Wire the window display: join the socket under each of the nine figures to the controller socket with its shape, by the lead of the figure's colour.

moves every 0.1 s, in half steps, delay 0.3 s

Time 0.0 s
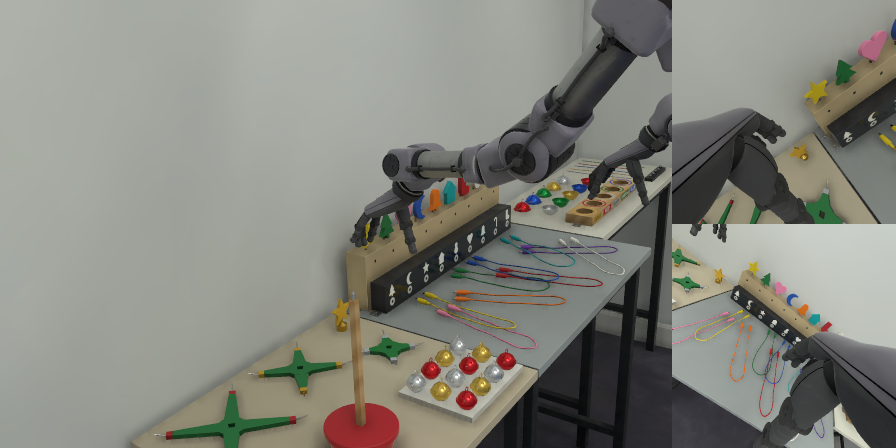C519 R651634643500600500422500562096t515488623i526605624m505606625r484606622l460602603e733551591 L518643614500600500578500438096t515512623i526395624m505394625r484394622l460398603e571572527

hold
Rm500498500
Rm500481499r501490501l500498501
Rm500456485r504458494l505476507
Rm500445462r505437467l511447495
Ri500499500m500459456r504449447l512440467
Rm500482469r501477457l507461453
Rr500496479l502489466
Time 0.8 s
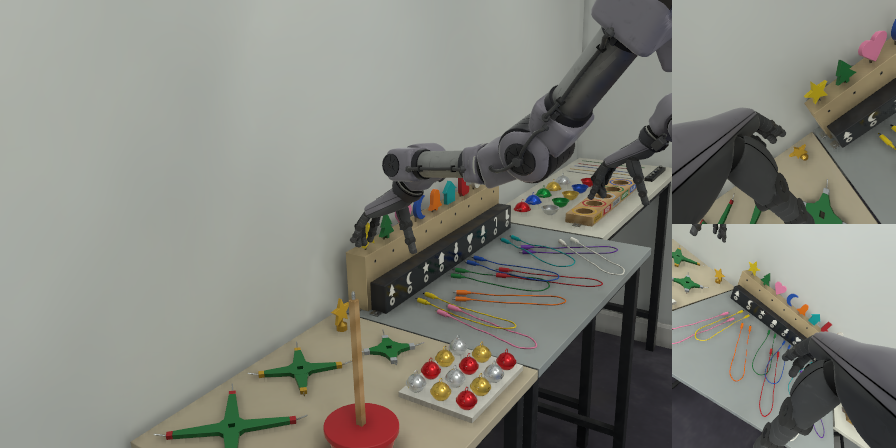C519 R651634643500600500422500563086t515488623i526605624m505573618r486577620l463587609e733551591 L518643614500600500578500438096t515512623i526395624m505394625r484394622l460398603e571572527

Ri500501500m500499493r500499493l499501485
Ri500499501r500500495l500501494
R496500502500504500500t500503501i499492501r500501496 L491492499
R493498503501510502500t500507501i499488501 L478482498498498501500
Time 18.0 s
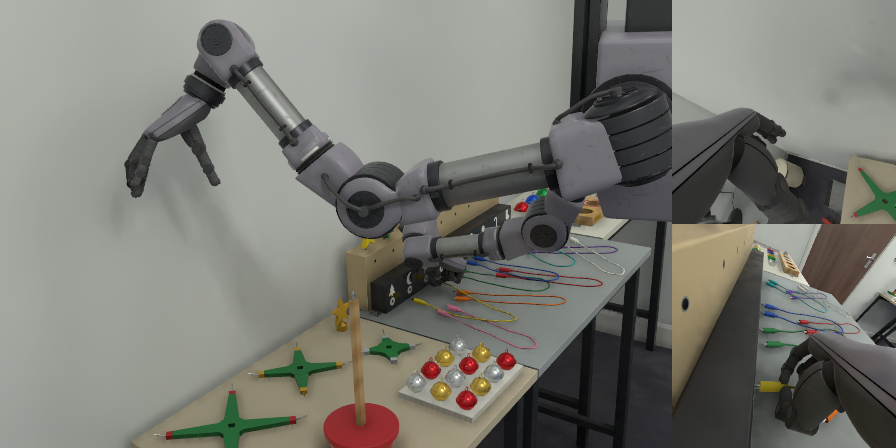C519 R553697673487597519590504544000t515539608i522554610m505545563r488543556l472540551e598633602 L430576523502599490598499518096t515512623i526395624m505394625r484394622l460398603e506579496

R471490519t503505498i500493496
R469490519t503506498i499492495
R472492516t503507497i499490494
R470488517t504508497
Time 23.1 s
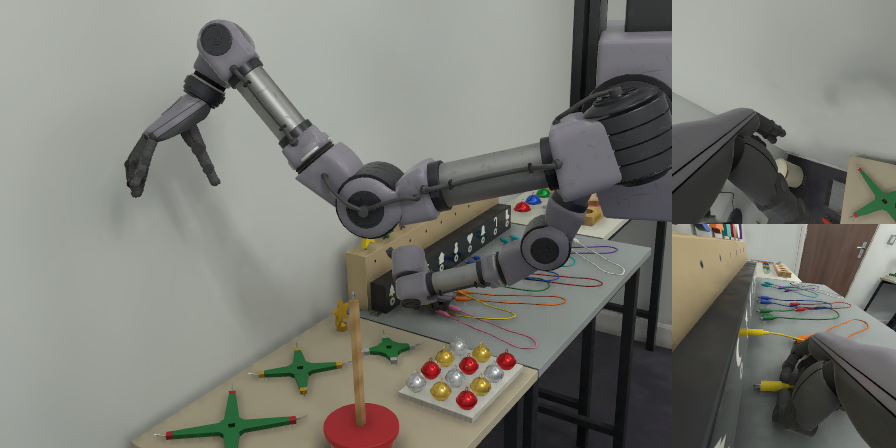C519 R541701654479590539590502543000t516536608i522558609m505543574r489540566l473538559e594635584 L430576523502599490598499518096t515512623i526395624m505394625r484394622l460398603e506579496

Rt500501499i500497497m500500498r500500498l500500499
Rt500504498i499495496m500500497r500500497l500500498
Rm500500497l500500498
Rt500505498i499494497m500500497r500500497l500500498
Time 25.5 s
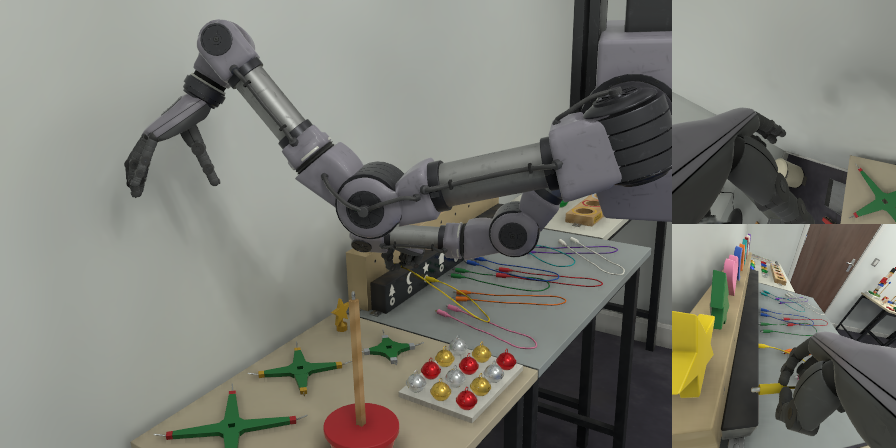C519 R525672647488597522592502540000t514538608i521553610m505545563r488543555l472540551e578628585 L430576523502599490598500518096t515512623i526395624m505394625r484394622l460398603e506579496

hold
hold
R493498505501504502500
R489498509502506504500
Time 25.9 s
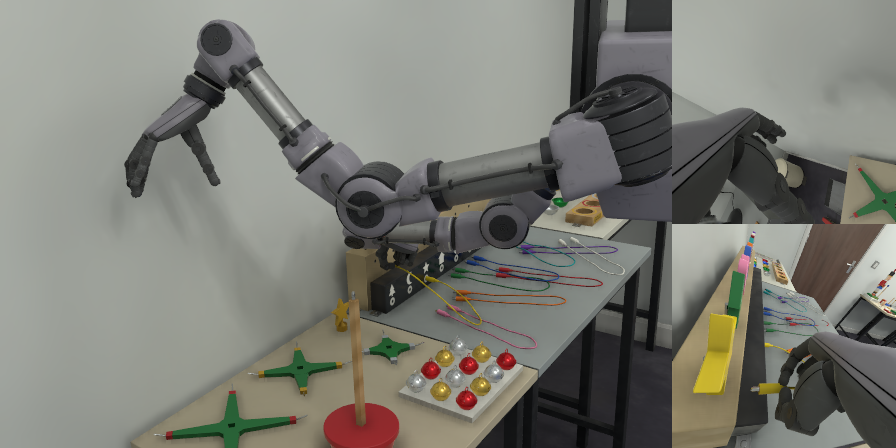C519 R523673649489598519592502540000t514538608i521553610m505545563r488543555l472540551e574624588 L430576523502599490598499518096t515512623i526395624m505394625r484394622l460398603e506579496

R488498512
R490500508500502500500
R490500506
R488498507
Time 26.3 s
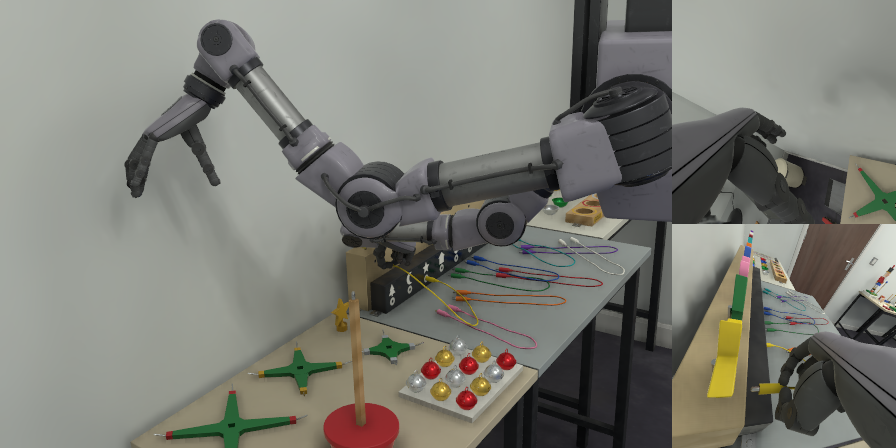C519 R521672650488597520593503538000t514538608i521553610m505545563r488543555l472540551e573623589 L430576523502599490598500518096t515512623i526395624m505394625r484394622l460398603e506579496

R483496511
R478494516t502506498i499494496
R475492519t503507497i499492495
R474490520t504507497i499491494
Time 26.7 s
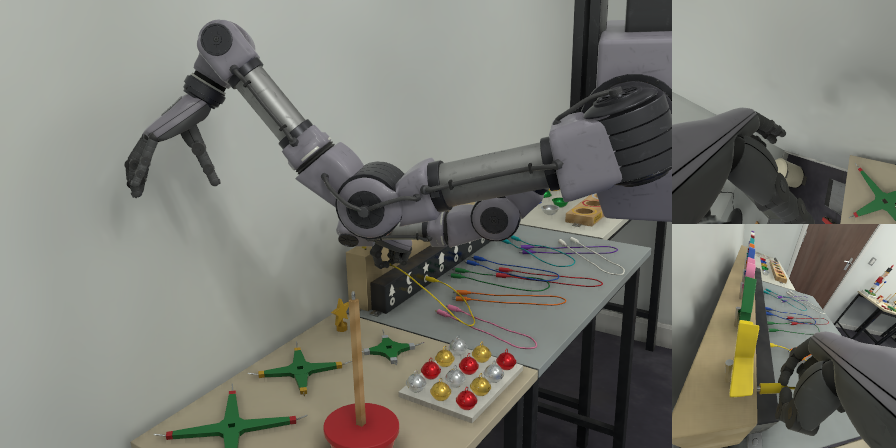C519 R519672651489597520593503537000t514539608i521553610m505545563r488543555l472540551e570621590 L430576523502599490598499518096t515512623i526395624m505394625r484394622l460398603e506579496

R474488520t504507496i499489493
R476490516t505508496i499488493
Rt505509496i499486492
R480490515
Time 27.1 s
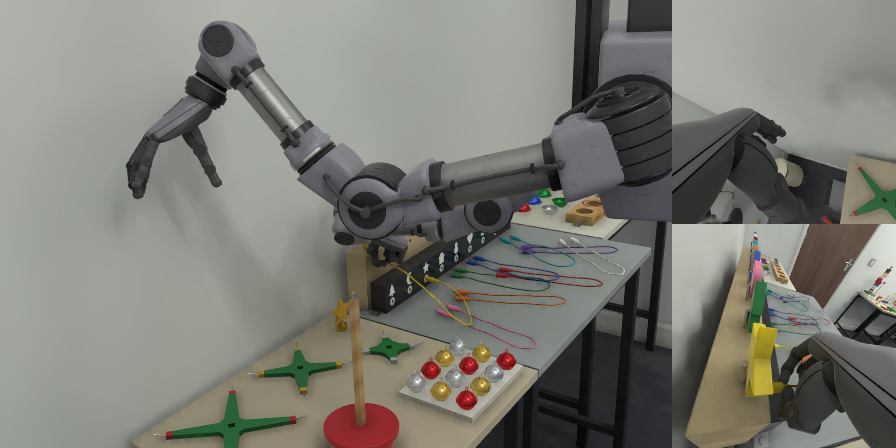C519 R517672653490598519593502537000t512542607i522555610m505545563r488543555l472540551e567617592 L431577523503599490598499518096t515512623i526395624m505394625r484394622l460398603e506579496

R492494508
R504498498t505508495
R506500498
R504500498
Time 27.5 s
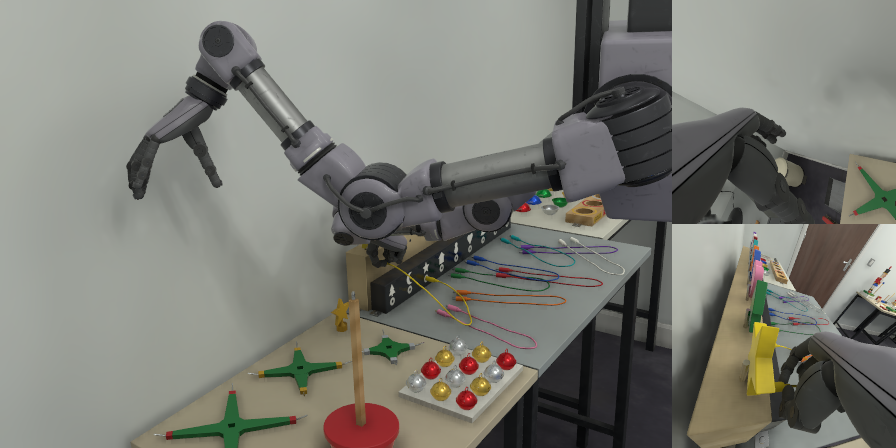C519 R517672653490598520593502536000t512542607i522555611m505545563r488543555l472540551e566616593 L431577523503599490598499518096t515512623i526395624m505394625r484394622l460398603e506579496

Rt504508496i499488493
Rt504508496i499489493
Rt504504498i500493496
hold
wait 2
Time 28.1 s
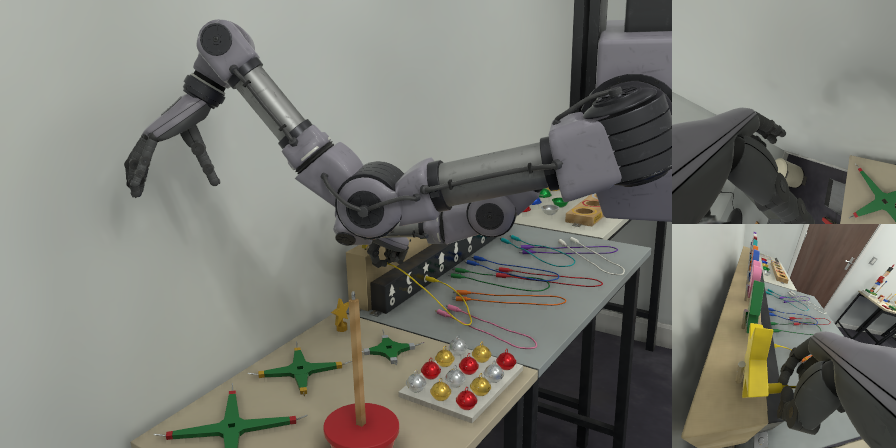C519 R518672653489597520593503537000t513540608i521553611m505545563r488543555l472540551e568619591 L430576523502599490598499518096t515512623i526395624m505394625r484394622l460398603e506579496

hold
R503500497t503504498i500495496m500500501r500499501l500500501
R508500492t502499499i500500498m500499505r500498504l500498504
R516498487t502494500i501506499m500501507r500499507l501497506
R525494481t501493500i501509500m500499509r500498509l500499505
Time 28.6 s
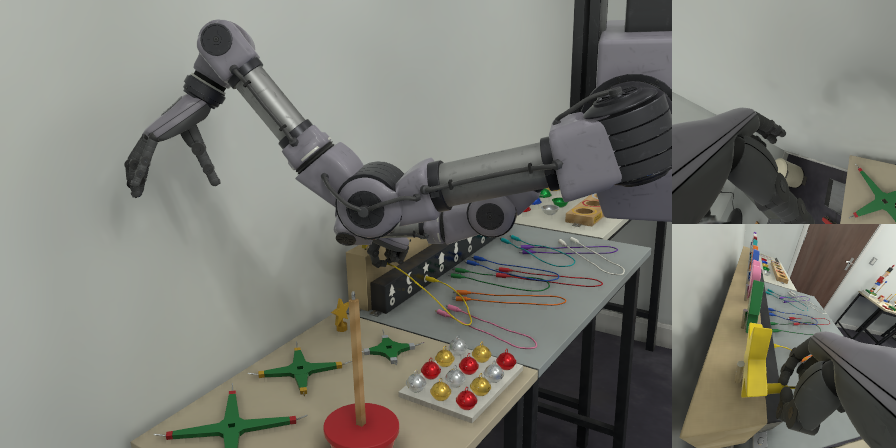C519 R518672652489597520593503537000t513539608i521553611m505545563r488543555l472540551e569619591 L430576523502599490598499518096t515512623i526395624m505394625r484394622l460398603e506579496

R538488482503500501500m500499507l500499505
R550482490m500499504
R566486518504498500500
R575494549505498502500l500500501
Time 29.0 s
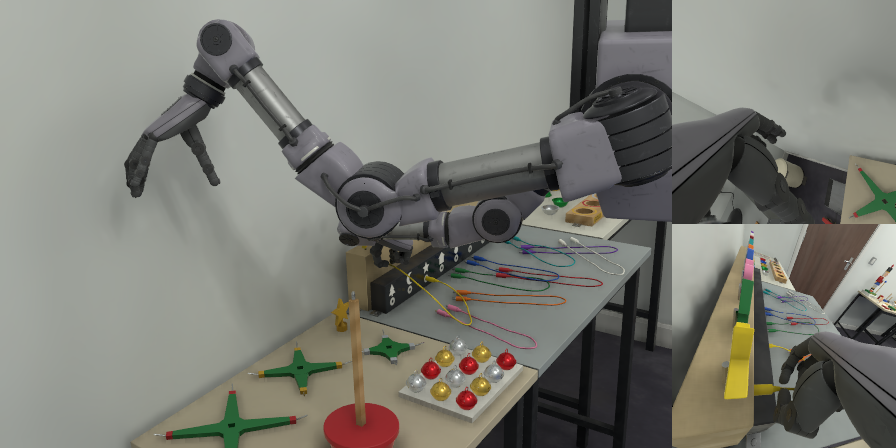C519 R521671650489597520593503537002t515534608i522558609m505544570r488541562l473538556e572622589 L430576523502599490598499518096t515512623i526395624m505394625r484394622l460398603e506579496

R581500570507496501500
R584502578507496501500
R584504578505498502500
R584506578505498502500
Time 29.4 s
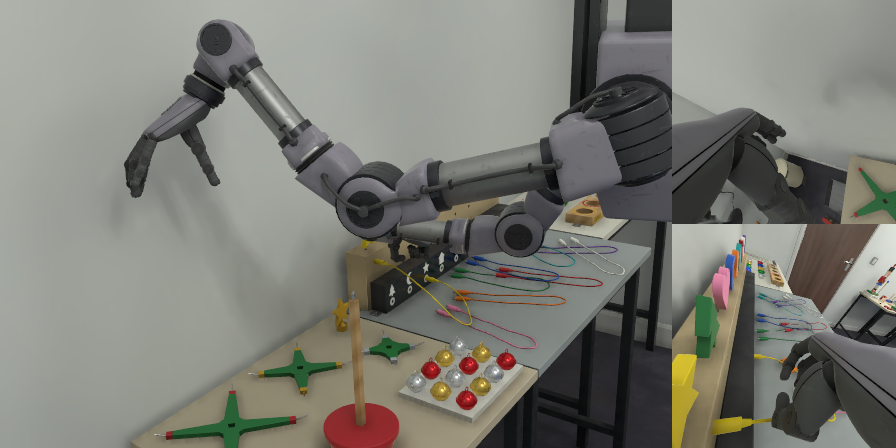C519 R533669653487597523592503538007t515531608i522562610m505543574r489540566l473537559e584630589 L430576523502599490598499518096t515512623i526395624m505394625r484394622l460398603e506579496

R582504576507498501500
R584504576507496501500
R582504576505496502500
R584504578505498502500
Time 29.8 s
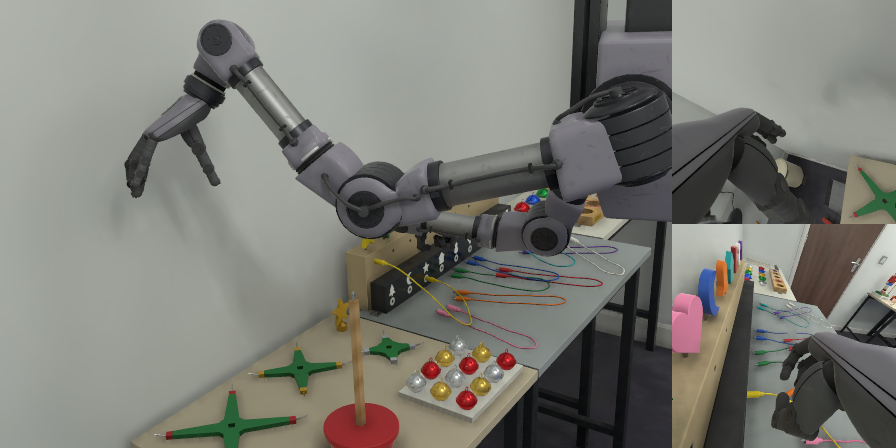C519 R550670669485595526591503540007t515531608i522562610m505543574r489540566l473538559e600634600 L430576523502599490598499518096t515512623i526395624m505394625r484394622l460398603e506579496

R582504578508498503500
R581508575508498503500
R576528568505496502500
R567548561505496502500
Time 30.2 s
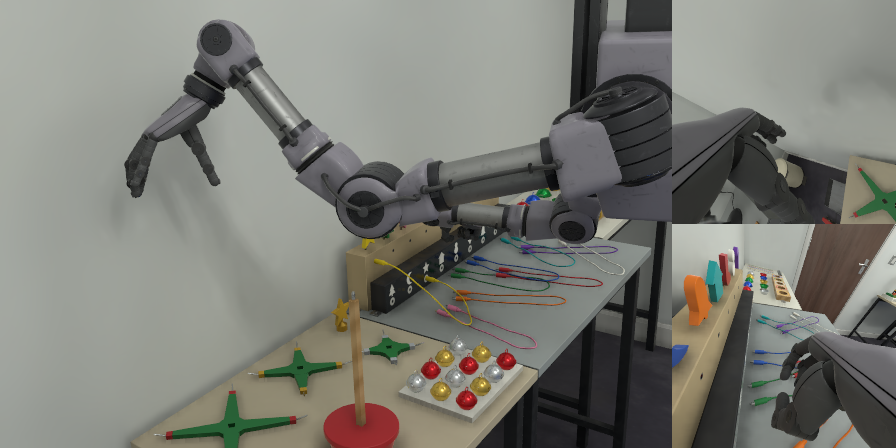C519 R567671685483594530590503543007t515531608i522562610m505543574r489540566l473538559e618632612 L430576523502599490598499518096t515512623i526395624m505394625r484394622l460398603e506579496

R548568543507498501500
R530580524507498501500
R515578509505498502500
R506564504505498502500
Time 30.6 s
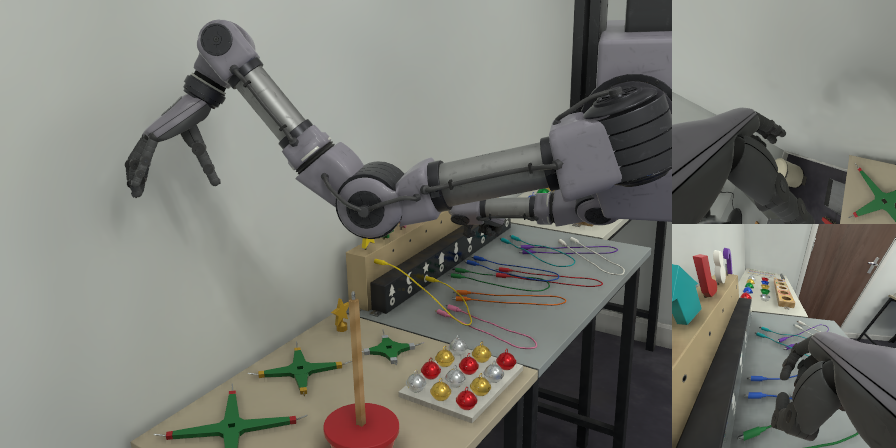C519 R582676700480592534589503545007t515531608i522562610m505543574r489540566l473538559e632627621 L430576523502599490598499518096t515512623i526395624m505394625r484394622l460398603e506579496

R503546503505498502500
R501532502505498502500
R502520499
R500510500
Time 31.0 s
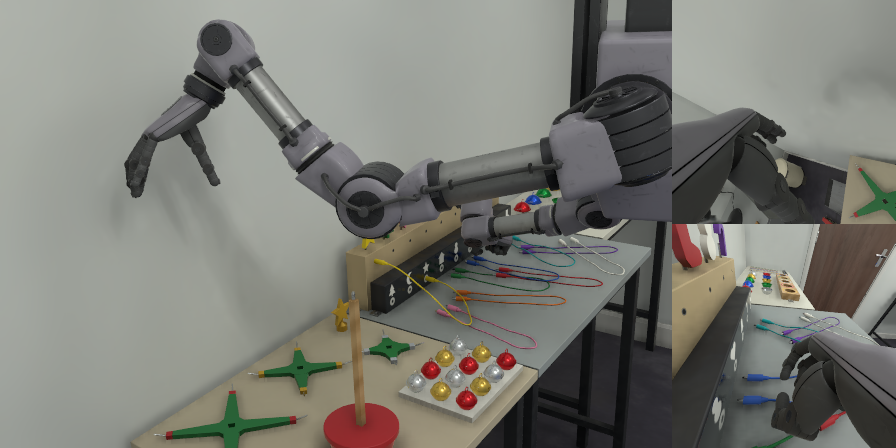C519 R587691704479590537589502546007t515531608i522562610m505543574r489540566l473538559e631629618 L430576523502599490598499518096t515512623i526395624m505394625r484394622l460398603e506579496

hold
hold
hold
R491512510500498500500
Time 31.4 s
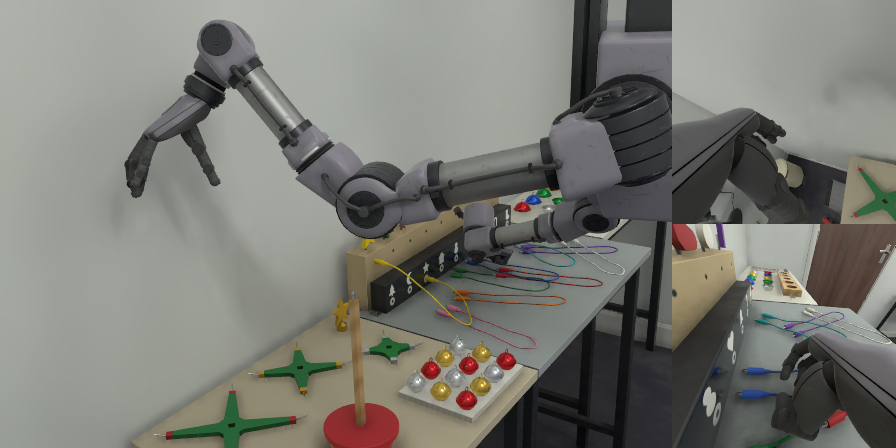C519 R587695704478589539588502547007t515531608i522562610m505543574r489540566l473538559e629630616 L430576523502599490598499518096t515512623i526395624m505394625r484394622l460398603e506579496

R484522520
R482524520500498500500
R486524514500498500500
R492520508500498500500
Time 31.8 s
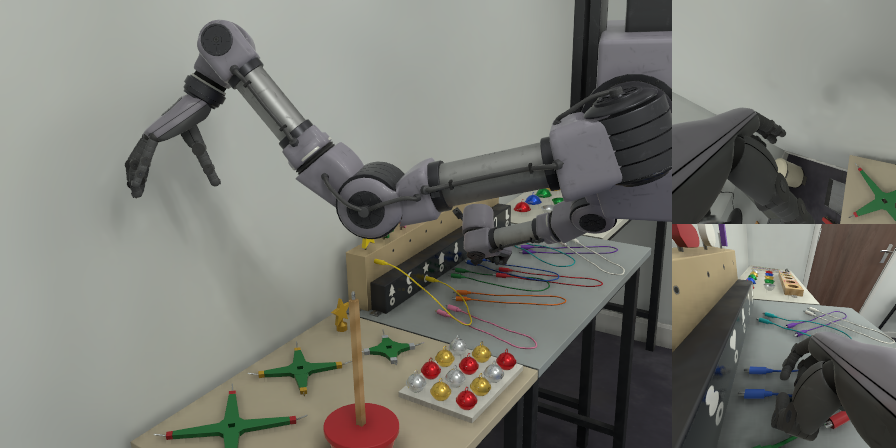C519 R586697706477589539588502548007t515531608i522562610m505543574r489540566l473538559e627630616 L430576523502599490598499518096t515512623i526395624m505394625r484394622l460398603e506579496

R495512504
hold
hold
hold
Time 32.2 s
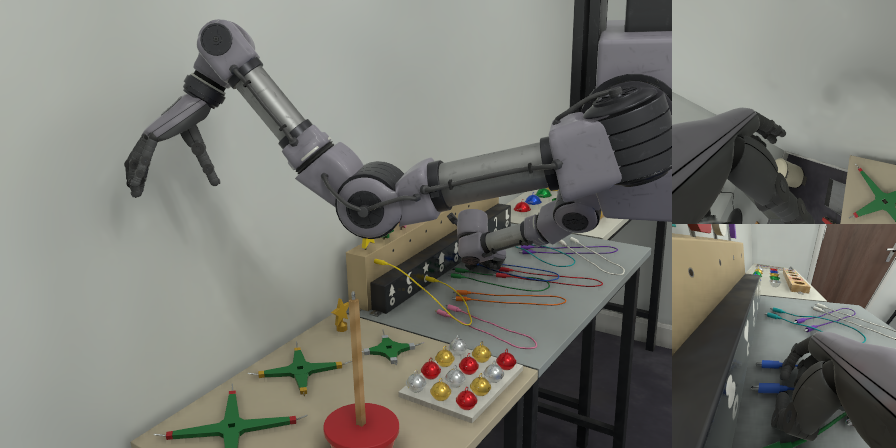C519 R583701709477590538587502549007t515531608i522562610m505543574r489540566l473537559e619629617 L430576523502599490598500518096t515512623i526395624m505394625r484394622l460398603e506579496

hold
Rt500500502
hold
hold
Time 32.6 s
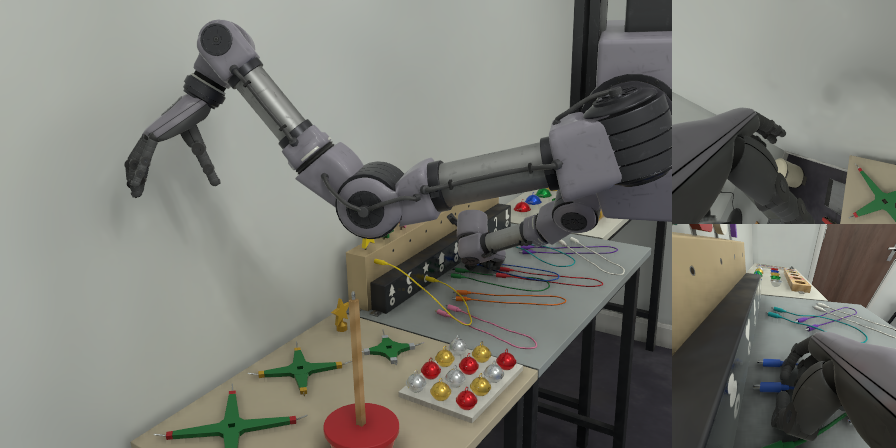C519 R583701709476589538587502549006t516531607i522562610m505543574r489540566l473538559e619629617 L430576523502599490598499518096t515512623i526395624m505394625r484394622l460398603e506579496

Rt500499502
hold
hold
R502506499t500500501i500499500
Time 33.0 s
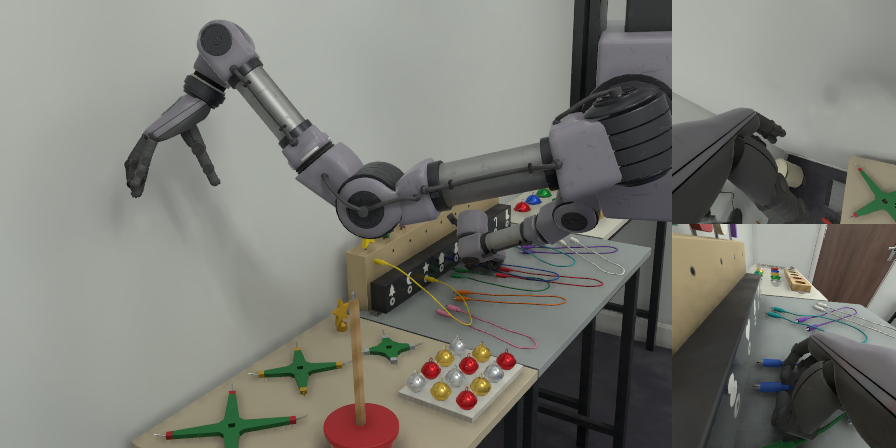C519 R583701709476589538587502549006t516532608i522562610m505543574r489540566l473538559e619629617 L430576523502599490598499518096t515512623i526395624m505394625r484394622l460398603e506579496

R502508499t500503501i500495500
Rt499504501
R504510498t499503501i499495500
Rt499502501i499495500
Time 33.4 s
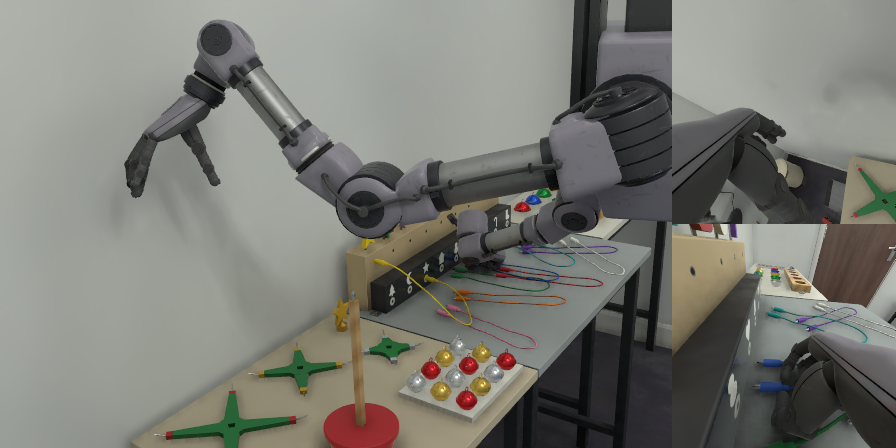C519 R583701709476589538587502549005t516532608i522561610m505543574r489540566l473538559e619629617 L430576523502599490598499518096t515512623i526395624m505394625r484394622l460398603e506579496

Rt499502501i500499500
Rt500499500i500498498
Rt500502499i500497497m500500498r500500498l500500498
Rt500503499i500495497m500500497r500500497
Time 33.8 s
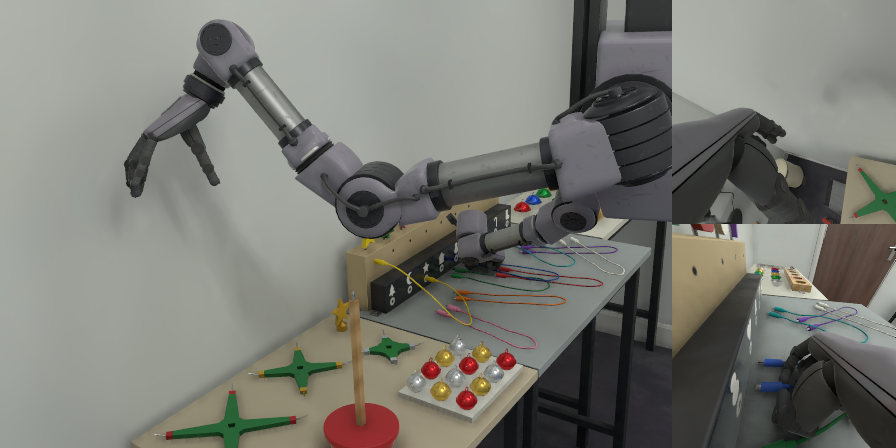C519 R583701709476589538587502549000t516534607i522556610m505543574r489540566l473538559e619629617 L430576523502599490598500518096t515512623i526395624m505394625r484394622l460398603e506579496

Rt499505499i499495498m500500497l500500497
Rm500500497r500500497
Rt499506499m500500497r500500497l500500498
Rm500500497l500500498
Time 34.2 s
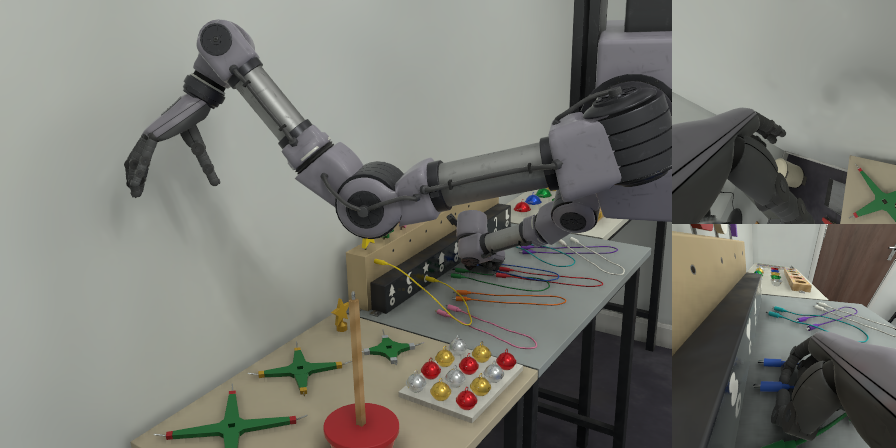C519 R583701709476589538587502549000t517534606i522555608m505543572r489540563l473538558e618629617 L430576523502599490598500518096t515512623i526395624m505394625r484394622l460398603e506579496

R506506498t500509498i500495498m500500497r500500497l500500498
R506498498i499494497m500500497l500500498
R505488496t500510497i499493496m500500497r500501497l500501498
R499470492499500498500i499491495m500500497l500501498
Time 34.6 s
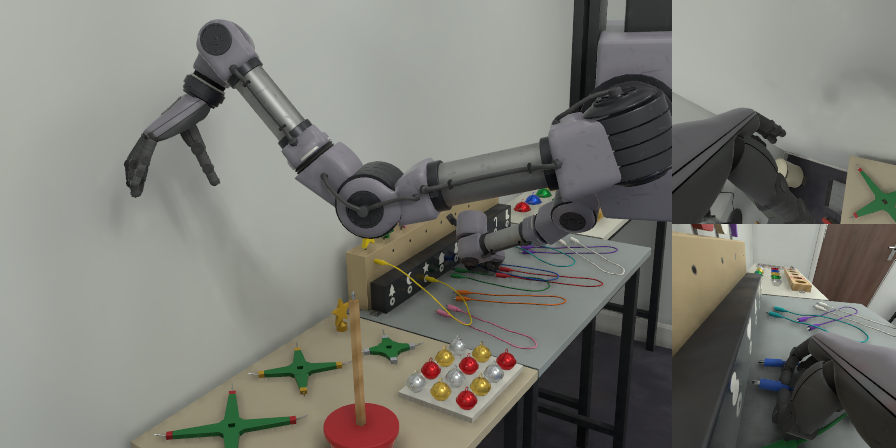C519 R583701709476589538587502549000t516535606i521553608m505543568r489540560l473538555e618629617 L430576523502599490598500518096t515512623i526395624m505394625r484394622l460398603e506579496

R488456486497502497500t501505499i499493497m500501498
R474452470495502498500t502503500i500495498m500501498r500501499l500501498
R461460449492502497500t502505499i500494497
R451474429492504497500t502507497i499492495m500501499r500501499l500501499
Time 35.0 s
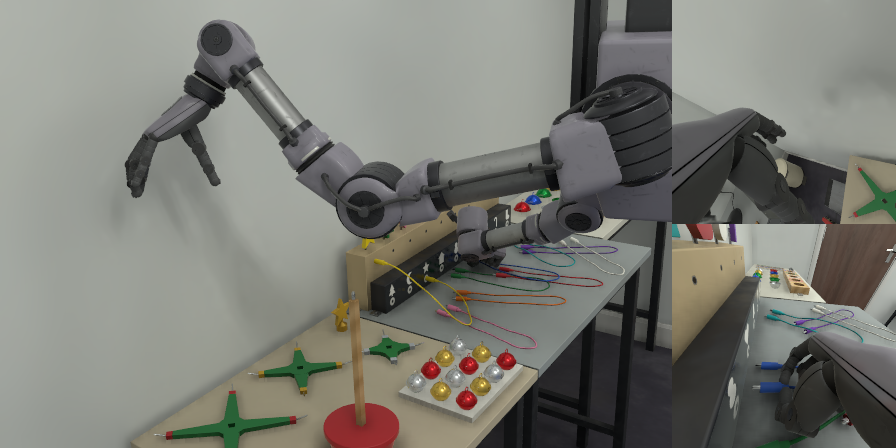C519 R583697707477590538587502549000t514538607i521553609m505544564r488541557l473538553e621629617 L430576523502599490598499518096t515512623i526395624m505394625r484394622l460398603e506579496

R443486420492504497500t502509496i499491495l500501500
R440496414492504497500t502510496i499490494l500501500
R443500415491502495500t503511495i499489493
R442500414491502495500t503511495
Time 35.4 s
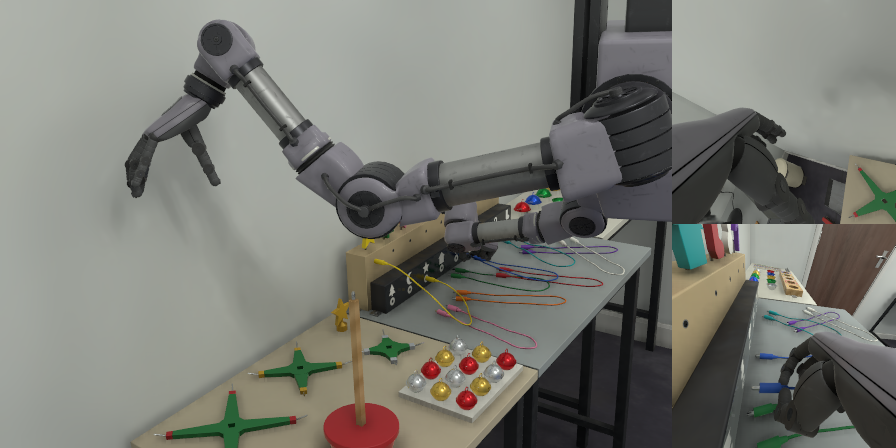C519 R575690696480592534589502546000t514537608i521552609m505545563r488542556l472539551e622631614 L430576523502599490598499518096t515512623i526395624m505394625r484394622l460398603e506579496

R441500416492504497500
R440502414492504497500t503510496i499490494
R443504420492504497500
R445506425490502498500t503506498i500493496
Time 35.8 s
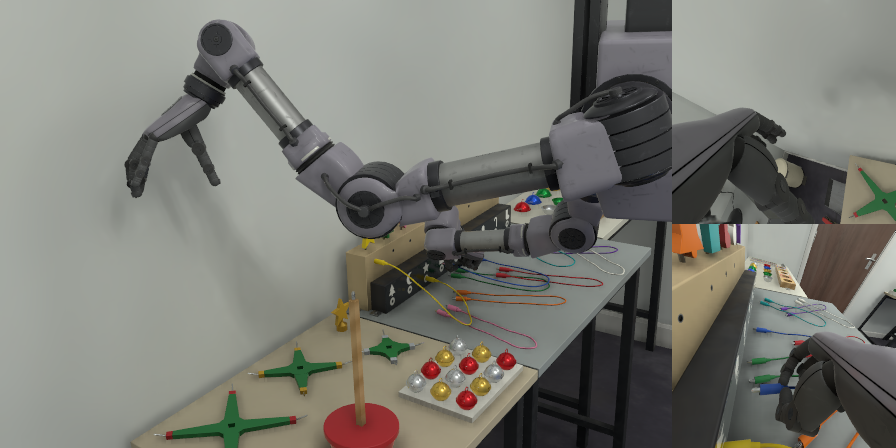C519 R563690678483594529589502545000t514538607i521552610m505545563r488543556l472540551e614635604 L430576523502599490598499518096t515512623i526395624m505394625r484394622l460398603e506579496

R448512437490502498500t503505498i500494496
R456520458492504497500
R463526474492504497500
R474522489495502498500
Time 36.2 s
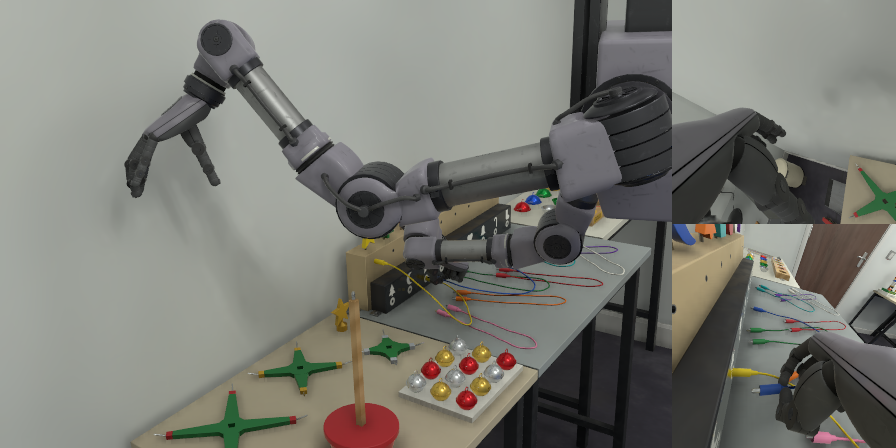C519 R552691662486596524591503542000t514538608i521552610m505545563r488543556l472540551e603636594 L430576523502599490598500518096t515512623i526395624m505394625r484394622l460398603e506579496

R482518494
R492512497497500499500
R495506498
hold
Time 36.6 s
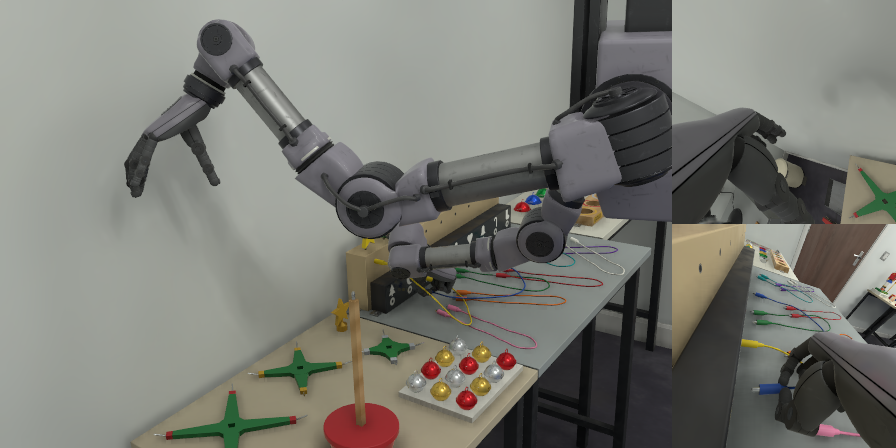C519 R545695657489597520591502540000t514538608i521552610m505545563r488543556l472540551e593634591 L430576523502599490598500518096t515512623i526395624m505394625r484394622l460398603e506579496

hold
hold
R497500503501502502500
R494500507504504505500
R492500508505504507500
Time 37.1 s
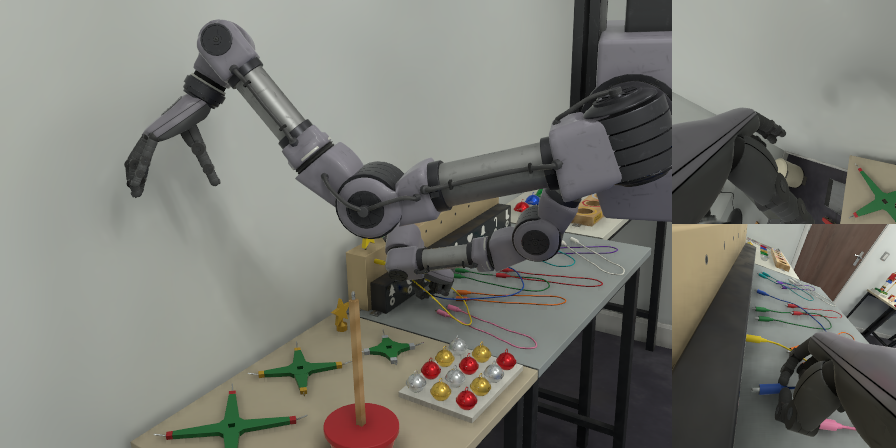C519 R544697656489598519591503540000t514538608i521552610m505545563r488543556l472540551e591633591 L430576523502599490598499518096t515512623i526395624m505394625r484394622l460398603e506579496

R492502508505502507500
R492502508
R490500508
R489498509
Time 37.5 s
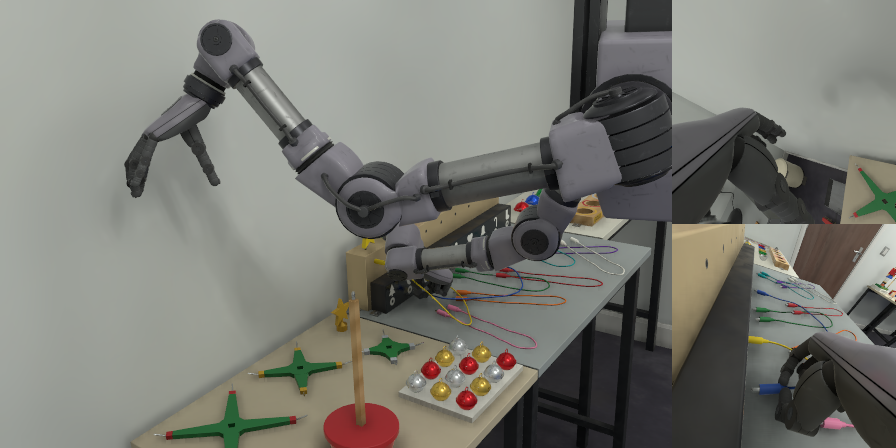C519 R543697657487597521592504539000t514538608i521552610m505545563r488543556l472540551e591633591 L430576523502599490598499518096t515512623i526395624m505394625r484394622l460398603e506579496

R489498509
R485496511
R476494516i499493496
R470490521t503507497i499492495
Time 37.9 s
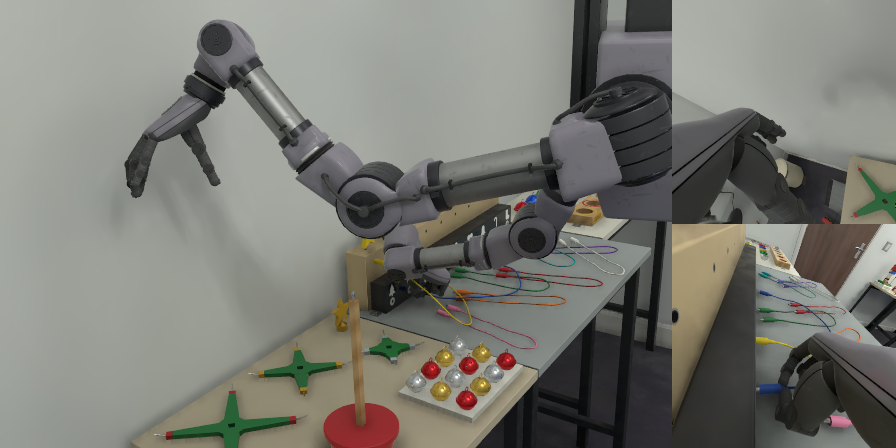C519 R541697659485596522592505538000t514538608i521552610m505545563r488543556l472540551e589632592 L430576523502599490598499518096t515512623i526395624m505394625r484394622l460398603e506579496

R470488521t503508496i499490494
R470488521t504508496i499489493
R473490518t505509496i499488492
Rt505509496i499486492
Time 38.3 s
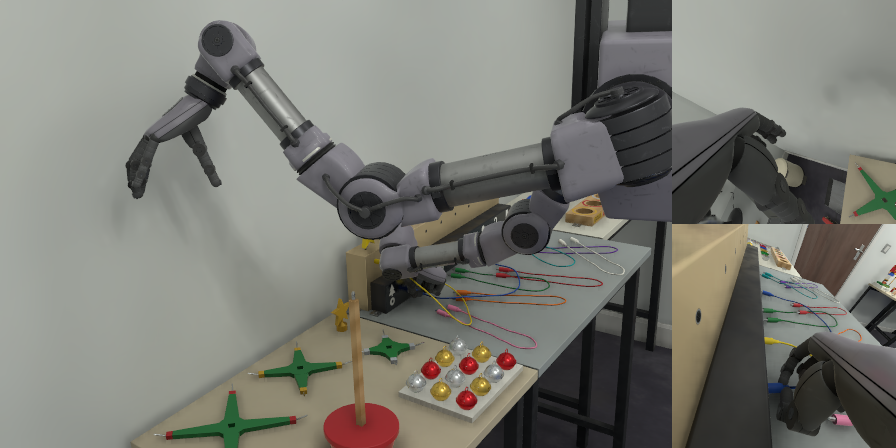C519 R539697660486597522592505538000t513539607i521553610m505545563r488543556l472540551e586630594 L431577523503599490598499518096t515512623i526395624m505394625r484394622l460398603e506579496

R476490516
R490494508
R504500500
R506500500501500502500
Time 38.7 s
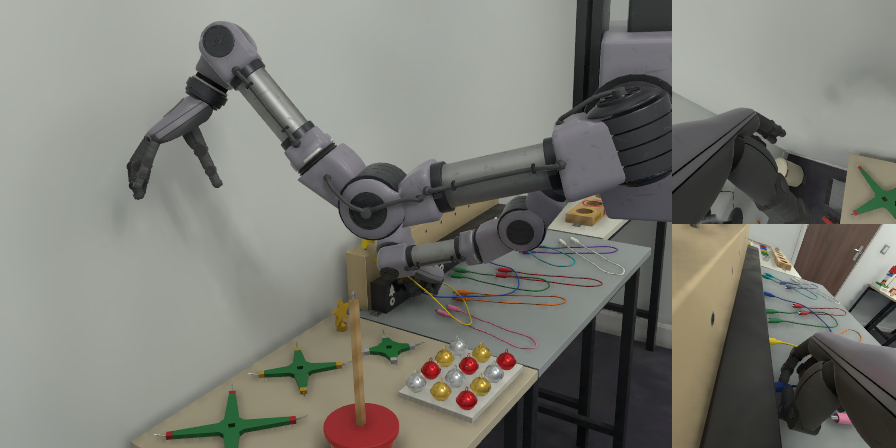C519 R538697661487597522593504538000t512541606i521554610m505545563r488543556l472540551e584628595 L431577523503599489598499517096t515512623i526395624m505394625r484394622l460398603e506579496

hold
hold
Rt503507497i499490494
Rt503504499i499493496
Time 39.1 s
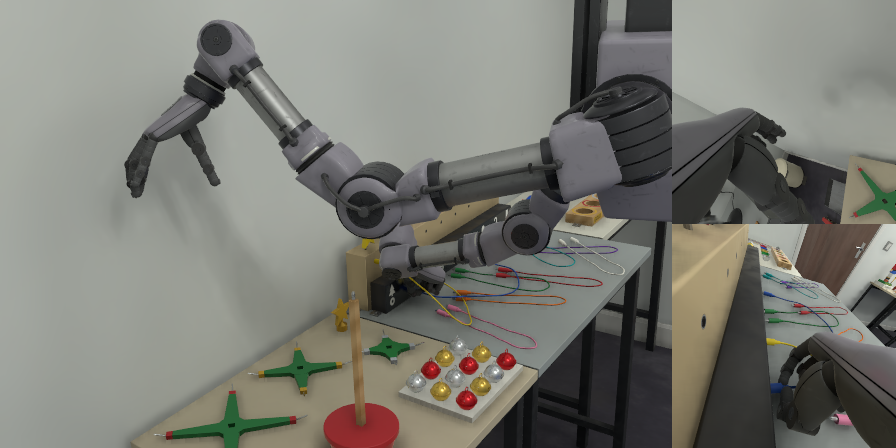C519 R539696661485596523592506538000t513539607i521553610m505545563r488543556l472540551e587631594 L430576523502599490598499518096t515512623i526395624m505394625r484394622l460398603e506579496

R500502500t503504498
Rt503505498
hold
Rt503507497i499492495
Rt503508497i499491494
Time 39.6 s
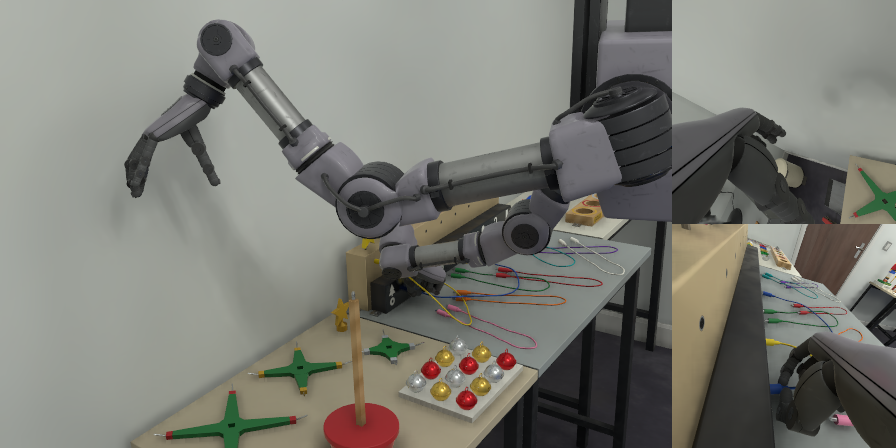C519 R539697661485596523592506538000t513538608i521552611m505545563r488543556l472540551e587631594 L430576523502599490598499518096t515512623i526395624m505394625r484394622l460398603e506579496

Rt503510496i499490493
R502502499t503508496i499491494m500500501r500500501
R506500498t503502499i500499497m500499505r500499504l500498503
R512500493t503495500i501507499m500498510r500500507l501497506
R520498485t502493500i501509499m500500508r500498508l500499505
R530490479502500499500t501494500i501510500m500500506r500498506l500499505
R538476476i500505501m500500503l500500504
R547470493504500500500
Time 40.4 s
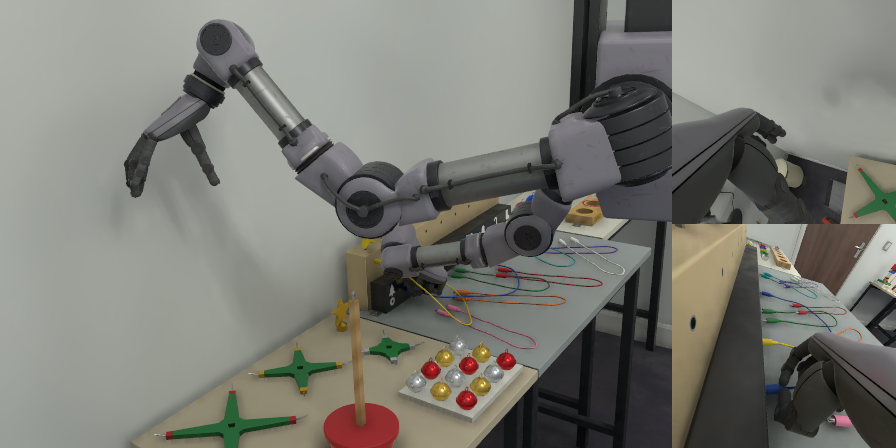C519 R540696660485596522592506538000t515535608i522555609m505543570r488542561l473538555e588631593 L430576523502599490598500518096t515512623i526395624m505394625r484394622l460398603e506579496

R556472531507502501500l500500501
R564482566507502501500t500501500i500499500
R570490584507502501500
R570498584507502501500
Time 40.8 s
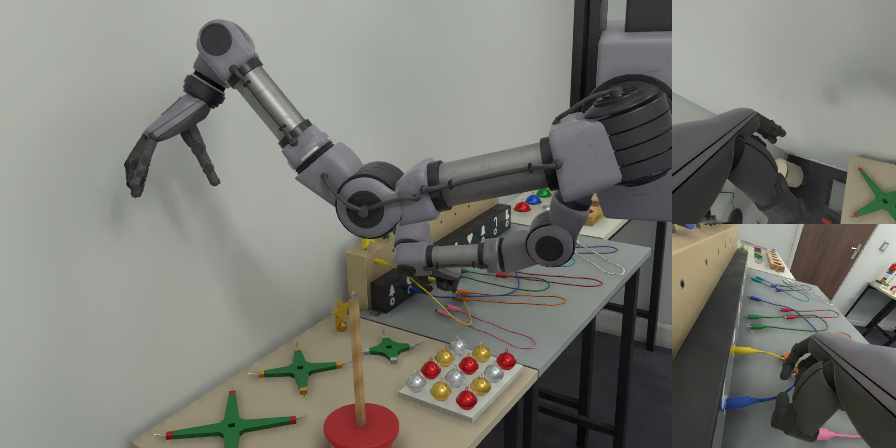C519 R549692657485596525592505538008t516531608i522562610m505544574r489540566l473538560e598636590 L430576523502599490598499518096t515512623i526395624m505394625r484394622l460398603e506579496

R571500581506504500500
R570500586506502500500
R571500587507502501500
R571500583507502501500
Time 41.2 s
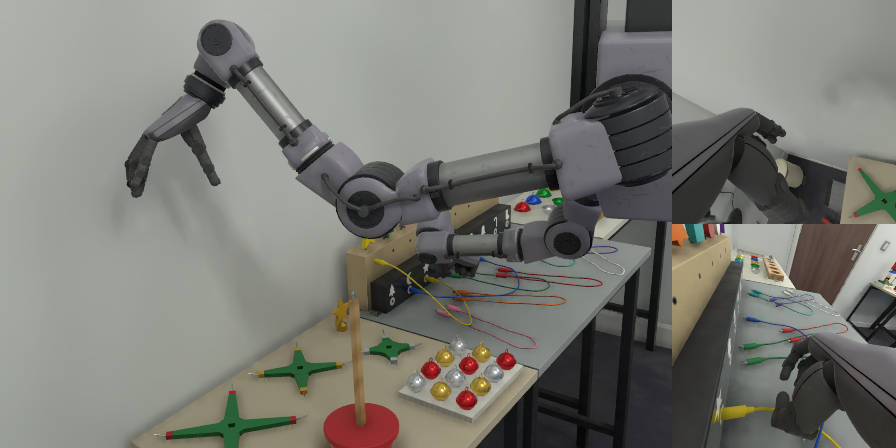C519 R563690674484594530593504537006t516532608i522562610m505544574r489540566l473538560e610636599 L430576523502599490598499518096t515512623i526395624m505394625r484394622l460398603e506579496

R571500583507502501500
R568502580507502501500
R561502574507502501500
R554508562507502501500
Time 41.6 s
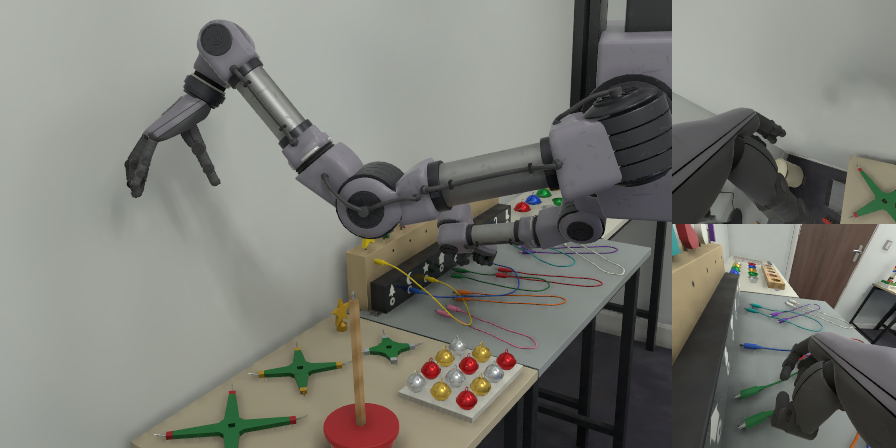C519 R578690692484593534594503535006t516532608i522561610m505544574r489540566l473538560e620633610 L430576523502599490598499518096t515512623i526395624m505394625r484394622l460398603e506579496

R543514551507502501500
R529518533504502500500
R517520519504502500500
R508518510
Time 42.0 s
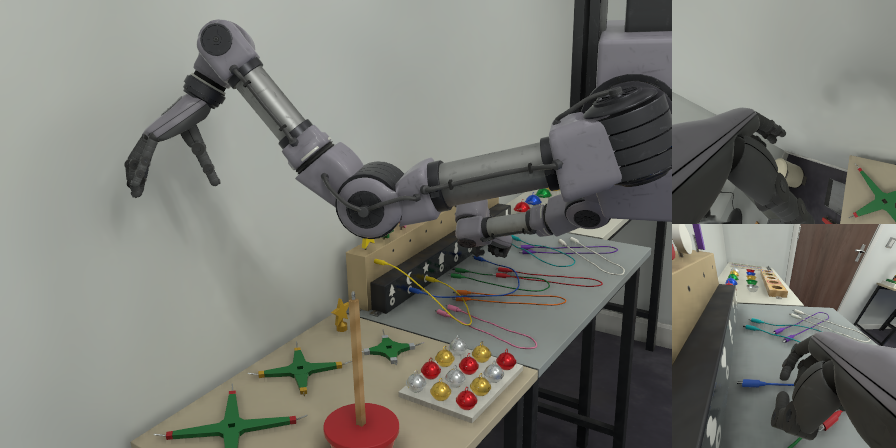C519 R590691707484591539594502534006t516532608i522561610m505544574r489540566l473538560e626628619 L430576523502599490598499518096t515512623i526395624m505394625r484394622l460398603e506579496

R504512505
R502504504502500499500
hold
hold
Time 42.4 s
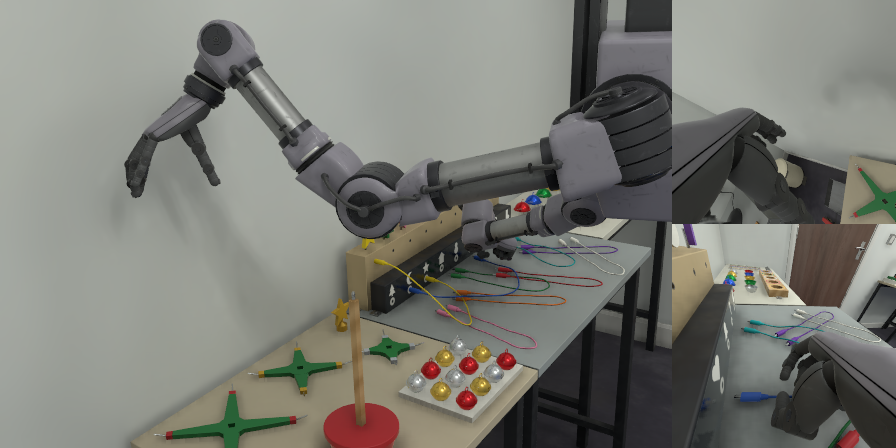C519 R593695711484590541594502533006t516532608i522561610m505544574r489540566l473538560e624627620 L430576523502599490598499518096t515512623i526395624m505394625r484394622l460398603e506579496

hold
hold
hold
R499500498
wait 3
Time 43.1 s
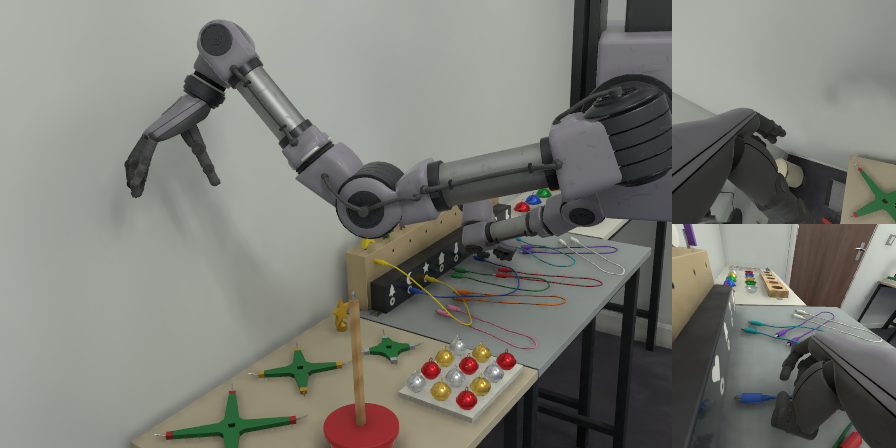C519 R593695711484589542594501533006t516532608i522561610m505544574r489540566l473538560e624627620 L430576523502599490598499518096t515512623i526395624m505394625r484394622l460398603e506579496

R494506507
R490512513
R484520518
R484522518501498502500
R486520512
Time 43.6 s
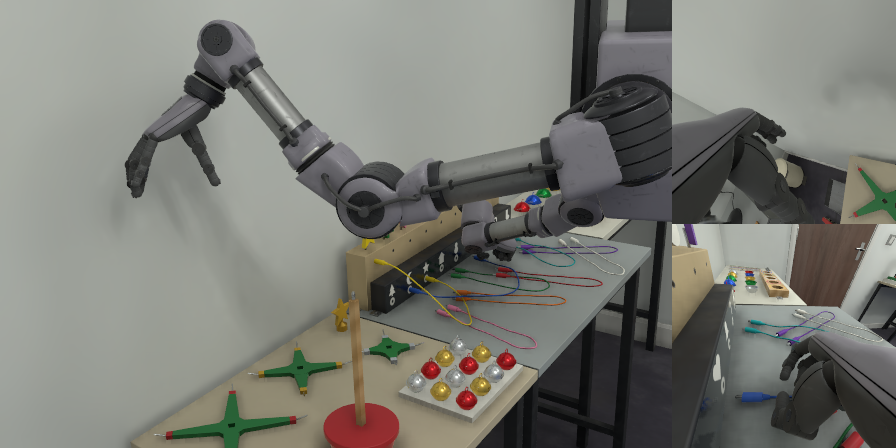C519 R593696712484589542594501533006t516532608i522561610m505544574r489540566l473538560e623627620 L430576523502599490598499518096t515512623i526395624m505394625r484394622l460398603e506579496

R493516509
R497512503
R498506501
R500504500t500499501
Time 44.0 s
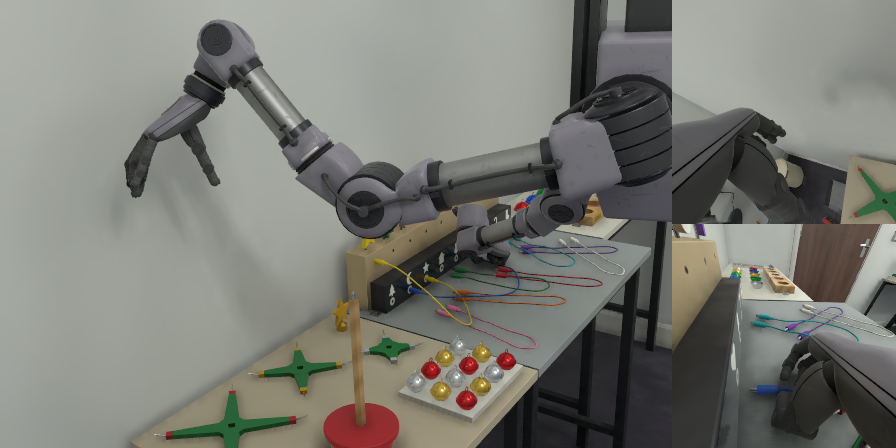C519 R590700715483589542594502534006t516532608i522561610m505544574r489540566l473538560e614626622 L430576523502599490598500518096t515512623i526395624m505394625r484394622l460398603e506579496

hold
hold
hold
R500504500i500499500
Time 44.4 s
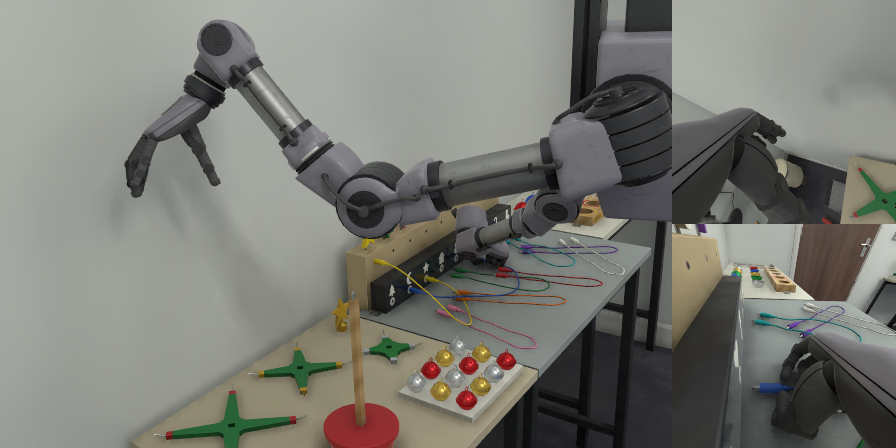C519 R589701715483589542594502534006t516532607i522561610m505544574r489540566l473538560e611625622 L430576523502599490598499518096t515512623i526395624m505394625r484394622l460398603e506579496

R500506500t500503501i500495500
R499508498
R501508497t500503501i500495500
Ri499495500
